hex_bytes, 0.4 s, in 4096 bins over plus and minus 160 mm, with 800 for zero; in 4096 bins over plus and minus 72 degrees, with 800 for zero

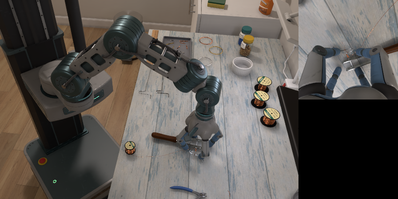R 179 850 628, 0 100 0, -15 0 99, 69, tips 0 -45 157, 43 0 157, 0 44 157, -43 0 157. Camera 869, 1 71 71, 100 -1 0

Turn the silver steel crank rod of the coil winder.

80A80273980080080090980080E800800800800800800800800800800
